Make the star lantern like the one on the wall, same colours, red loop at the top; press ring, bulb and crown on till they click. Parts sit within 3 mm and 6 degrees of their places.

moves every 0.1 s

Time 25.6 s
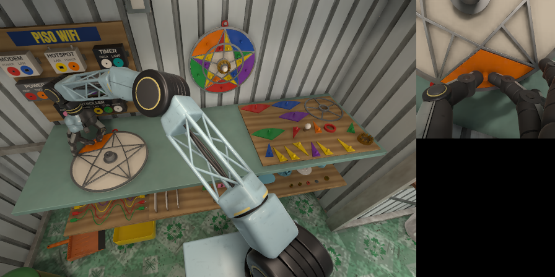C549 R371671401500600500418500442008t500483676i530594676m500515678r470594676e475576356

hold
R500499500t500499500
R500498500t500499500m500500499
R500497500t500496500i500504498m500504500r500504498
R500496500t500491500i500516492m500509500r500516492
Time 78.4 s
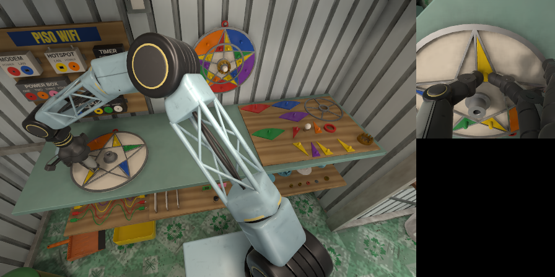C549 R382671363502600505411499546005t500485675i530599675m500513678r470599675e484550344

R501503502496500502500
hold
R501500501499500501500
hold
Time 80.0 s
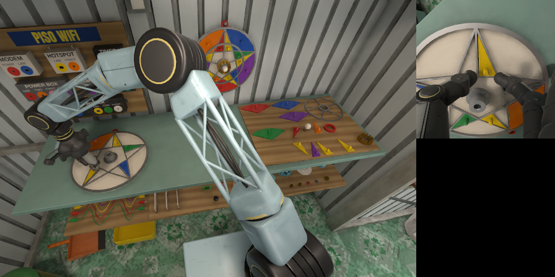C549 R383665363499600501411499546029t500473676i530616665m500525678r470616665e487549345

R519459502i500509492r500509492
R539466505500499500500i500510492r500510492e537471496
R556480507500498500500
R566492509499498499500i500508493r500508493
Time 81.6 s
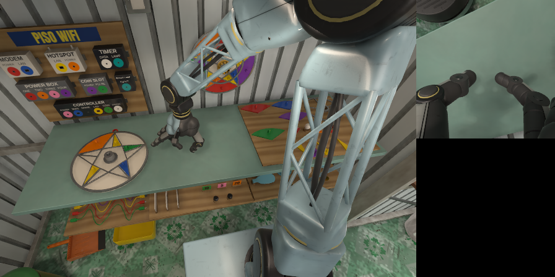C549 R486652376499600501403499525031t500472676i530625657m500526678r470625657e546509312

R567500508500496499500
R567500508500496499500e511492477
R567500508500495499500e504494479
R566501508500495499500e501495482
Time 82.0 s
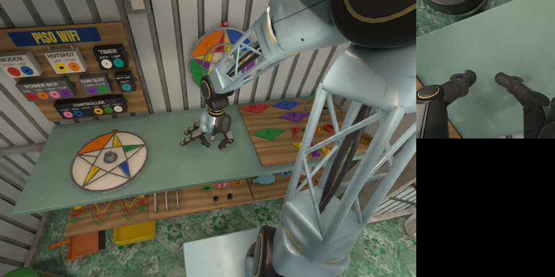C549 R519653379499600501402499518031t500472676i530625657m500526678r470625657e552505300

R566500508500495499500e502497487
R566500507500495499500e503498491
R565500506500495499500e503499494
R564499505500496499500e505500497
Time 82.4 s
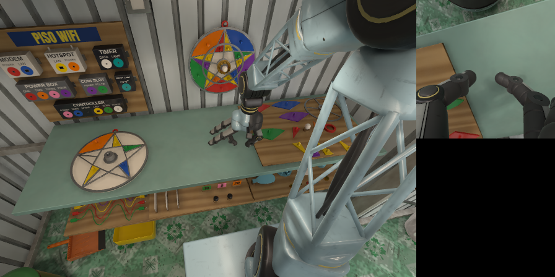C549 R544653381498600501401498511031t500472676i530625657m500526678r470625657e553505297

R563500504500496498500e506501501
R564500503500495498500e507501504
R563500503500495499500e507502507
R564500503500496499500e508503509
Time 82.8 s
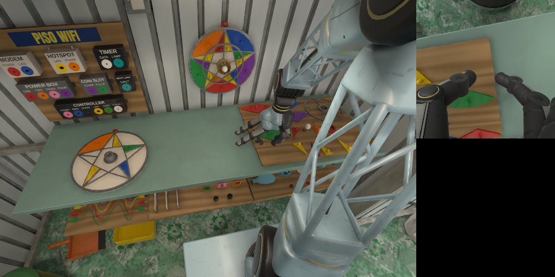C549 R575653383499600501400499504031t500472676i530625657m500526678r470625657e557505299

R566501503500496499500e508504513
R567500503500496499500e509505516
R567501503499496499500e510506519
R567501503500497498500e511508522
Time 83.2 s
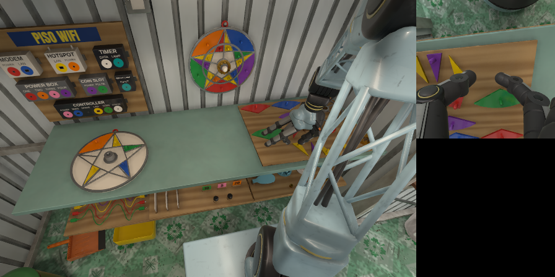C549 R600653383498600500400498499031t500472676i530625657m500526678r470625657e561507305

R567502503500498498500e512509524
R563506503e513512529
R555516503e513515533
R540522502500500499500e511515532
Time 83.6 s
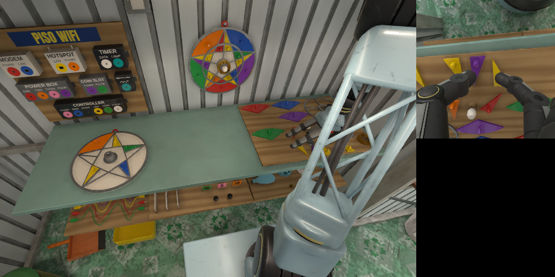C549 R626657384499600500400499497031t500472676i530625657m500526678r470625657e567512317

R520524501e508512524
R505519501e504507514
R499510501
hold
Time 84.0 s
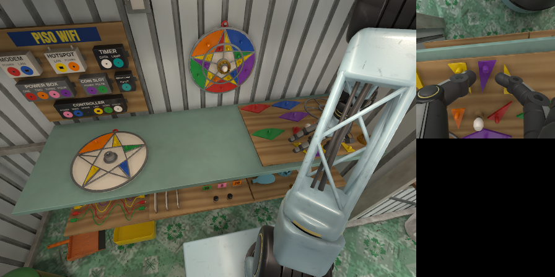C549 R629664384500600500400500497031t500472676i530625657m500526678r470625657e569516324

hold
hold
R500505499t500503500m500497500
R500511499t500505500m500495500e499504508
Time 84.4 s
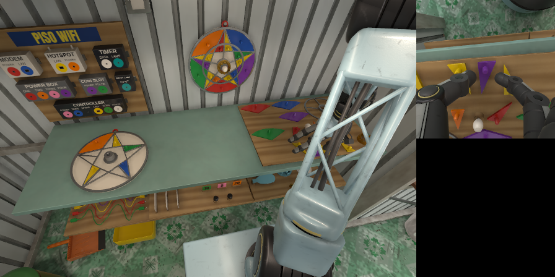C549 R629665384500600500400500497029t500473676i530625657m500525678r470625657e569516324

R500514499t500505500e500505511
R500513500500499500500t500505500m500495500e502505509
R500510500t500505500m500495500
R500507500t500505500m500495500
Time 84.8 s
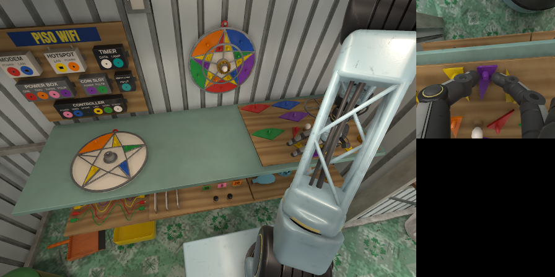C549 R629670384500600500400500496017t500479676i530625657m500519678r470625657e570518328

Rt500505500m500495500
Rt500505500m500495500
Rt500505500m500495500
Rt500501500m500499500
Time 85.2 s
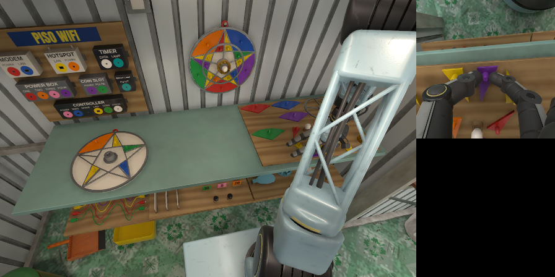C549 R629670384500600500400500496009t500483676i530625657m500515679r470625657e570518328

Rt500505497i500497502m500491496r500497502
Rt500511495i500493506m500483492r500493506
Rt500515493i500493506m500477489r500493506
Ri500492506r500492506
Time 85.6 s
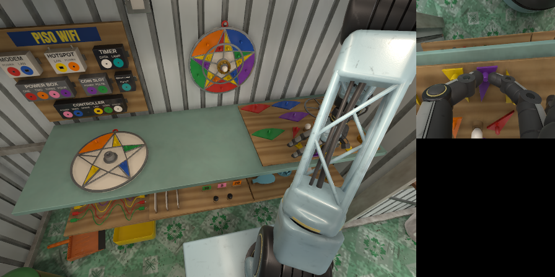C549 R629670384500600500400500496006t500484675i530619662m500513677r470619662e570518328

R500498500i500492506r500492506
R500490500i500492506r500492506
R499480500i500492505r500492505
R492468500i500492505r500492505
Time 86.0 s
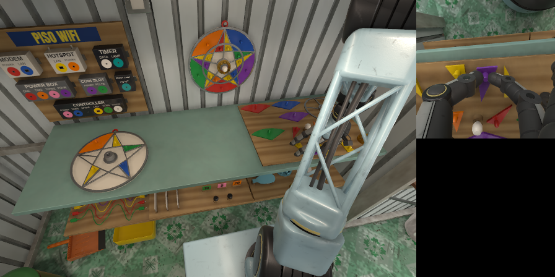C549 R628664384500600500400500496006t500484675i530608669m500513677r470608669e569517326

R483462500i500492505r500492505
R466468499500498500500i500492505r500492505
R451480498500497500500i500492504r500492504
R442491498499496500500
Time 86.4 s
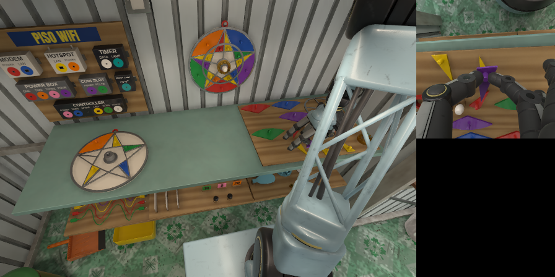C549 R612653384500600501400500493006t500484675i530599675m500513677r470599675e561510313

R441497498499495500500
R441500499499494500500i500497501r500497501
R441500498500492500500
R441500498500491500500
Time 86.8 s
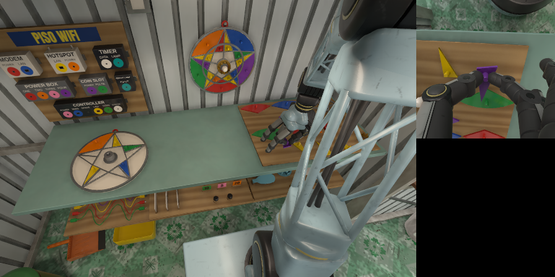C549 R586652383501600500401501483006t500484675i530595676m500513677r470595676e553507304

R442500498499490500500
R441500499499489501500
R441500498499489501500
R442500498500490500500
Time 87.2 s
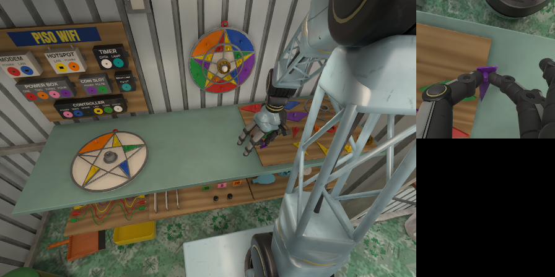C549 R561653382502600499405502468006t500484675i530595676m500513677r470595676e548505299

R442500498500490500500
R441500498499489501500
R441500498499489501500
R441500498499490501500e484501502
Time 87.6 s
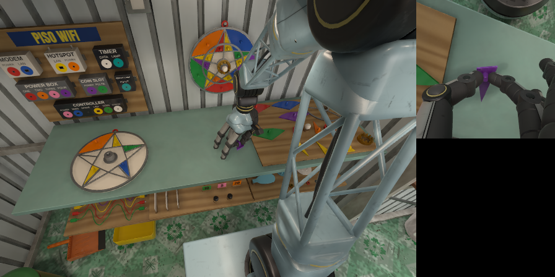C549 R535653381503600499412502453006t500484675i530595676m500513677r470595676e543505298

R442500498499490500500
R440500498499489500500
R440500499500489501500
R442500498500489501500
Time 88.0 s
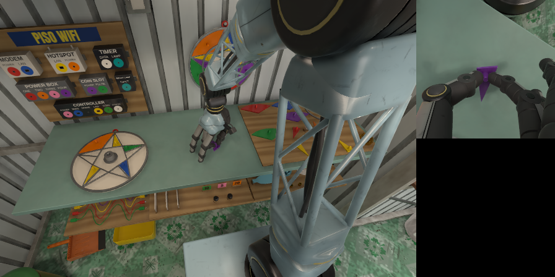C549 R510653381503600499420502440006t500484675i530595676m500513677r470595676e536506300

R441500499499489501500
R441500498499489501500
R442500499499490500500
R442499499499490500500
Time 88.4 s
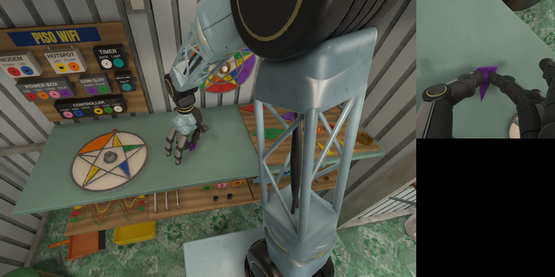C549 R484652380505600498431501428006t500484675i530595676m500513677r470595676e528509305

R441500499499490501500
R441500498500489501500
R441500498500489501500
R441500498499490501500
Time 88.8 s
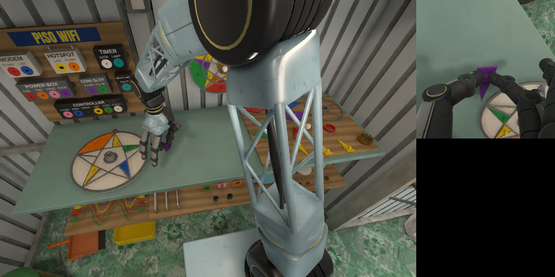C549 R459653379505600497443501418006t500484675i530595676m500513677r470595676e518513311

R442500498499490501500e477515519
R442500499499489501500e477516520
R442500499499489500500e477518521
R441501498500490500500e477520523
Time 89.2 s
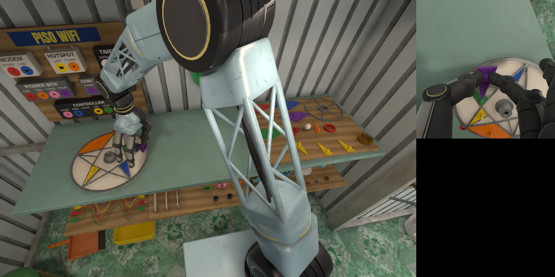C549 R433652379506600496457499410006t500484675i530595676m500513677r470595676e507520320

R441501498500490501500e477522523
R442500499499491501500e477524524
R442500499499492501500e475527524
R441500498500493501500e476531527
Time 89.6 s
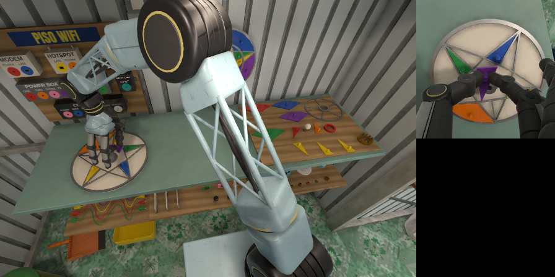C549 R404653378506600496470498405006t500484675i530595676m500513677r470595676e494535334

R441500498500494501500e475535527
R445502499500496501500e474537525
R448505498500497501500e475540526
R455513499e476542524
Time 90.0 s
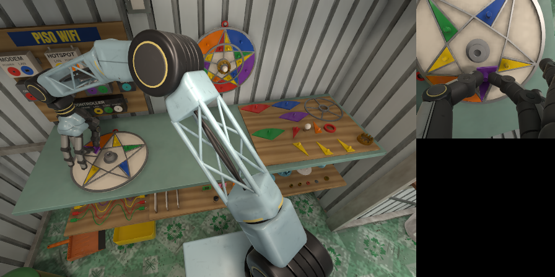C549 R384654377507600496475498403006t500484675i530595676m500513677r470595676e485548342

R462524500e478544523
R475529499e485535518
R490526500
R499516500
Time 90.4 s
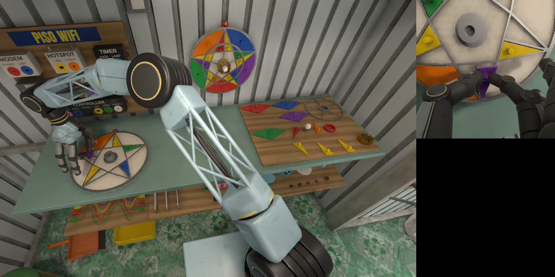C549 R375666377506600496475498403006t500484675i530595676m500513677r470595676e477563349

hold
hold
hold
hold
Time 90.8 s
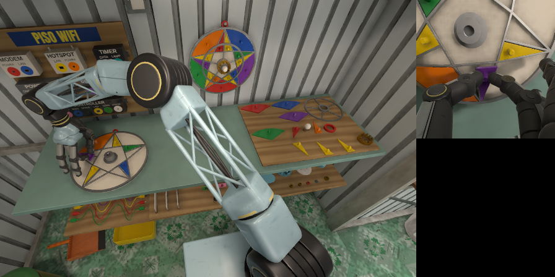C549 R375666377506600496475498403006t500484675i530595676m500513677r470595676e478563349

R501504500500500501500
R502508500
R502509500
R500507500
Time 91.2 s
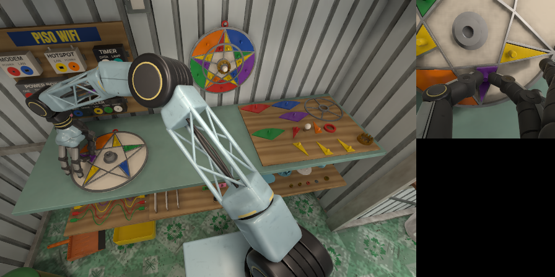C549 R376669377505600496475498403006t500484675i530595676m500513677r470595676e478563350

R500505500
R500503500
R498502501
R496501501
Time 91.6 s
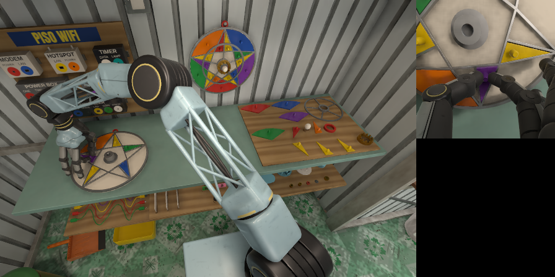C549 R375670377505600496475498403006t500484675i530595676m500513677r470595676e477565350

R498502501500500502500
R501502500501500504500
R503502499501500505500
R502502498501500504500
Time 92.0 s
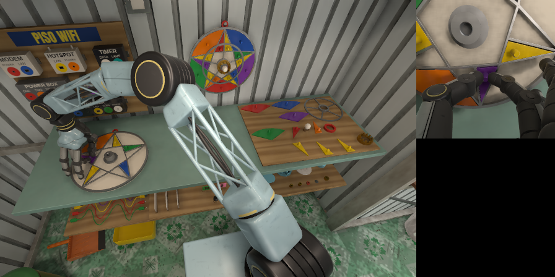C549 R375671377500600498475498403006t500484675i530595676m500513677r470595676e479562351

R501501500501500503500
hold
hold
R500501500t500510496m500483493
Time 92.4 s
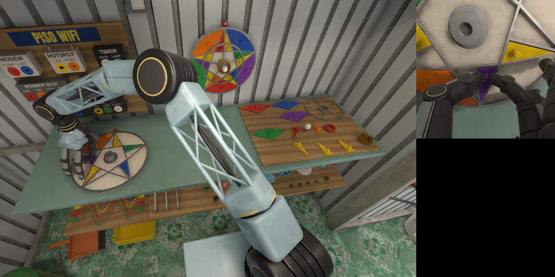C549 R375672377498600498475498403006t500484675i530595676m500513677r470595676e481561351

Rt500503499m500494498
Rt500499500m500501500
R500500500
Rt500499500
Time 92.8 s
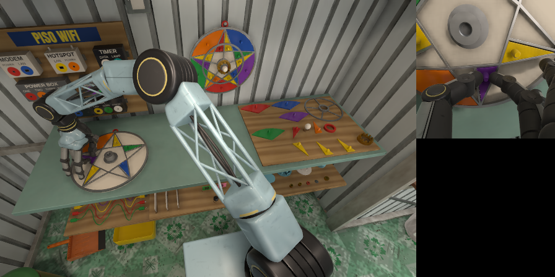C549 R375672377498600498475498403009t500483675i530595676m500516678r470595676e481561351

R500499500t500499500m500500499
R501498500t500496500m500502499
R501496500t500492500i500510495m500507500r500510495
R500488500t500488500i500519489m500510500r500519489
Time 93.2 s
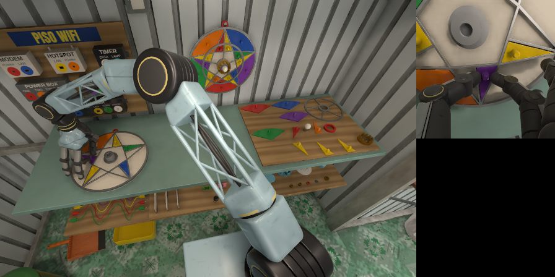C549 R375671377498600498475498403018t500478675i530600674m500520678r470600674e481561351

R501478500t500492501i500520488r500520488
R508466502i500518488m500504500r500518488
R518459505500501499500i500511492r500511492
R538467511500502499500i500508494r500508494
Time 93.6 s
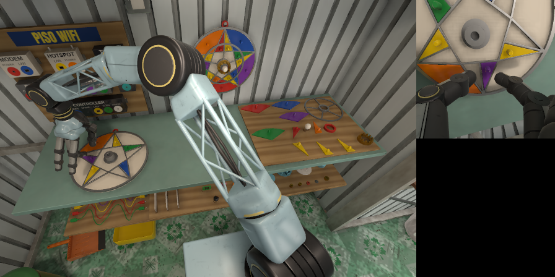C549 R380656379498600498474498403030t500472676i530621660m500526678r470621660e486554349

R557480517500504500500
R568491521500506500500r500503498
R568496520499507499500i500501499
R567500519499509499500
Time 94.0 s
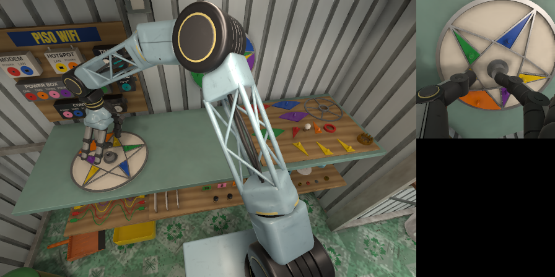C549 R409653387498600499465498406030t500472676i530624657m500526678r470624658e506540348

R568500520499511499500r500501499
R569500520500513499500e543479494
R568500520500514499500e541481492
R568500520499513499500r500502498e538483489
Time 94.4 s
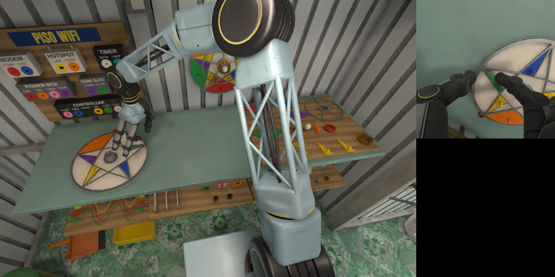C549 R438653396498600499448498415030t500472676i530625657m500526678r470623658e525530345

R568499520499513499500
R568500520500513499500
R568500520500513499500
R567500520500513499500
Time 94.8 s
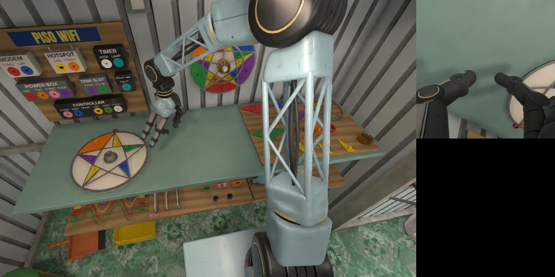C549 R471653405498600499431498428030t500472676i530625657m500526678r470623659e543522338

R568500521500514499500
R568500520500514499500
R567500519500513499500
R567500520500513499500
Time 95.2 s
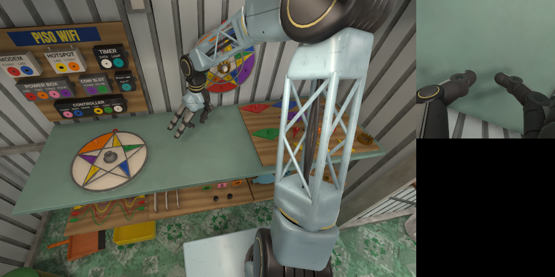C549 R497653413499600500419499442030t500472676i530625657m500526678r470623659e551520334

R568500520500513499500
R568500520500513499500
R567500520500514499500e517499497
R567500520500514499500e511500498
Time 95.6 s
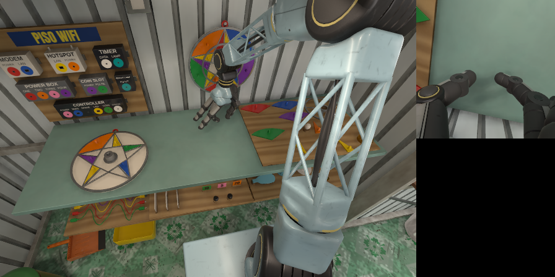C549 R526653421499600500409499459030t500472676i530625657m500526678r470623659e560519332

R567500520500513499500e505500500
R568500520500513499500e507502503
R568501520500513499500e506504506
R568501520500513499500e505506508
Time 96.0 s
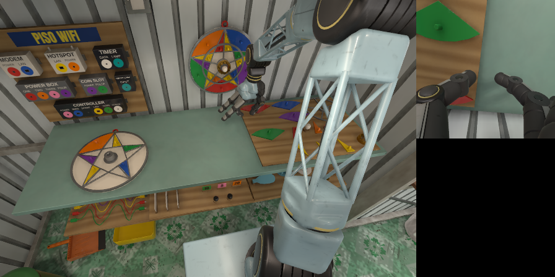C549 R556653430499600499402499478030t500472676i530625657m500526678r470623659e564520333

R566500520501513499500e505508511
R567500520501513499500e508510513
R568500520500512499500e510512516
R568500520500510499500e511515518
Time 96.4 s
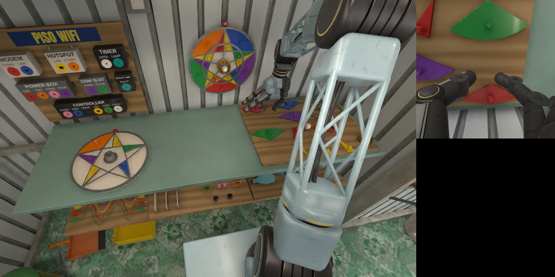C549 R589652440499600500400499498030t500472676i530625657m500526678r470623659e569526341

R567501520500508499500e512517520
R567502519501506499500e510520523
R566504519501505499500e509522526
R557512517e510525527
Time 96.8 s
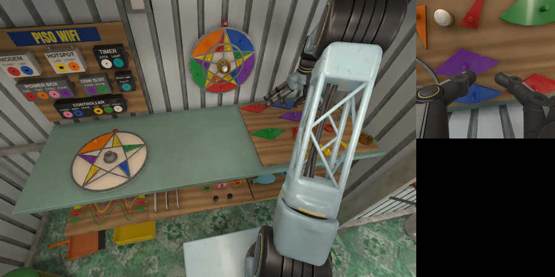C549 R614654447499600500400499505030t500472676i530625657m500526678r470623659e573533349

R546520514e509526525
R526524507e505520518
R508522502e502511510
R499513500e500503504
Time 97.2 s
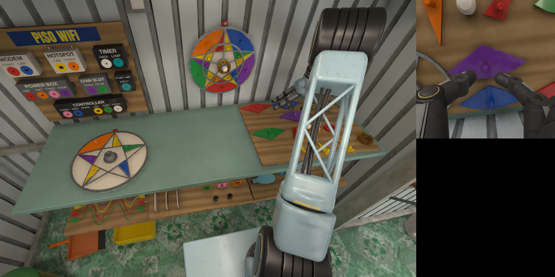C549 R623663449500600500400500505030t500472676i530625657m500526678r470623659e576542357

Re499500501
hold
hold
R500506500t500502500r500502498
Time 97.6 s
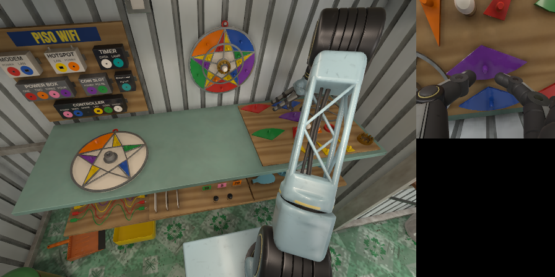C549 R623663449500600500400500505030t500472676i530625657m500526678r470623659e576542357

R501511499t500506500m500496501
R501514499500501501500
R500513499t500506500m500496500
R499510500500500500500t500506500m500494500
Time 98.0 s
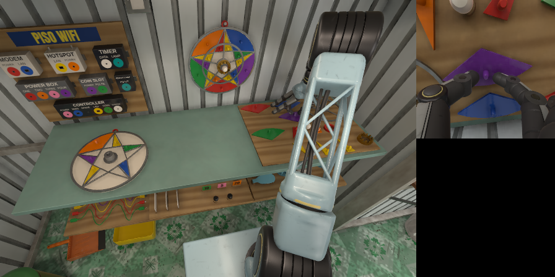C549 R623669449499600500400499506020t500478676i530625657m500522678r470622660e577544359

R499506500t500506500m500494500
R500503500t500506500m500495500
Rt500506500m500494500
Rt500506500m500494500
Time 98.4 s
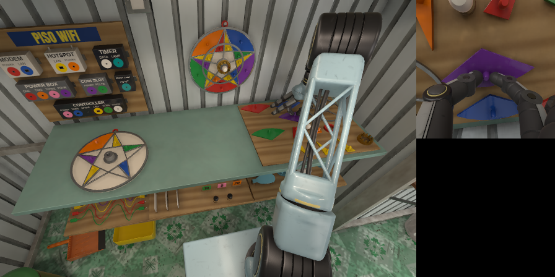C549 R623670449500600500400500506009t500484676i530625657m500516679r470622660e577545359

Rt500501499m500498499
Rt500506497i500497502m500490495r500501499
Rt500511495i500494505m500482492r500498502
Rt500516493i500493506m500476489r500494505
Ri500492506m500477489r500492506
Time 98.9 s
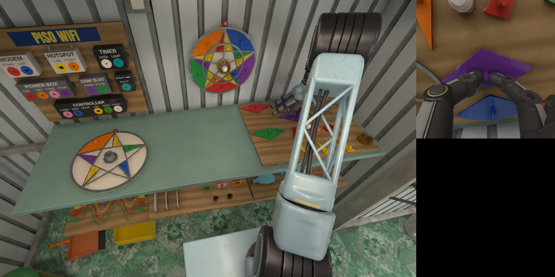C549 R623670449500600500400500506006t500485676i530620661m500514678r470619662e577545359

R500499499i500492506r500491506
R500491500i500492506r500493505
R499480500i500492505r500492505
R493467497i500492505r500492505
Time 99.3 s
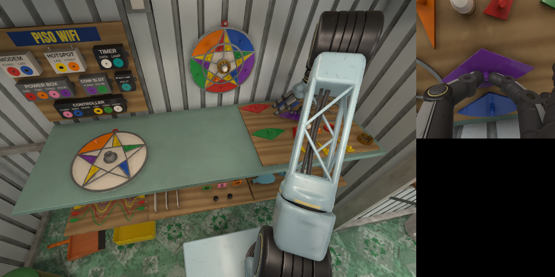C549 R623666449500600500400500506005t500485675i530610668m500514678r470609669e577543358

R484460494500501500500i500492505
R468467488500503500500i500492505r500494503
R455480483500505500500i500492504r500495502
R447491481499508499500e466477481
